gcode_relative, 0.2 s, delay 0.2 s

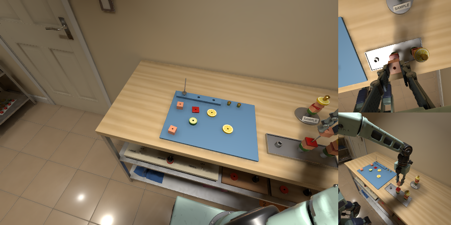R 455 -298 180, 0 0 -100, 3 -100 0, 30. Base. Camera -8 156 659, 60 18 -78, 28 -96 0

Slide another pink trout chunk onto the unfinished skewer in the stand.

G91 G1 X0.5 Y0.0 Z-11.4 A0.0 B0.0 C0.0 S27.7
